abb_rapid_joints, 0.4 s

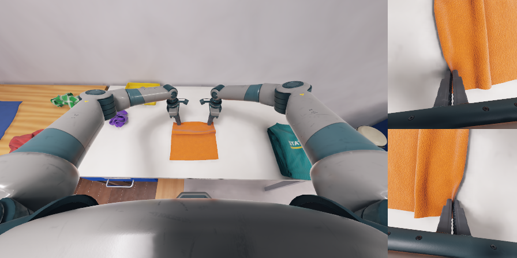R joints 73 19 -108 66 92 -61 -42, 654 -109 818, -9 11 -99, 100 0 -9, 5. L joints 68 19 -98 66 85 -67 -44, 653 106 819, -10 -11 -99, -99 2 10, 5. Torso joints 855. Base. Head 0 57. Camera 126 0 1566, 54 0 -84, 0 -100 0
T_ROB_R: MoveAbsJ [72.8,18.8,-108.0,66.1,92.4,-60.9,-42.3], vmax, fine, tool0;
T_ROB_R: g_MoveTo 4.6;
T_ROB_L: MoveAbsJ [68.0,19.4,-98.0,65.6,85.4,-67.0,-44.1], vmax, fine, tool0;
T_ROB_L: g_MoveTo 4.5;
Set_torso [854.7];
Set_base [0.0,0.0,0.0];
Set_head [0.0,57.3];

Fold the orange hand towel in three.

T_ROB_R: MoveAbsJ [75.8,22.3,-108.2,75.2,90.2,-61.7,-36.4], vmax, fine, tool0;
T_ROB_R: g_MoveTo 0.0;
T_ROB_L: MoveAbsJ [70.4,22.8,-98.2,75.0,83.0,-68.3,-37.6], vmax, fine, tool0;
T_ROB_L: g_MoveTo 0.0;
Set_head [0.0,57.2];
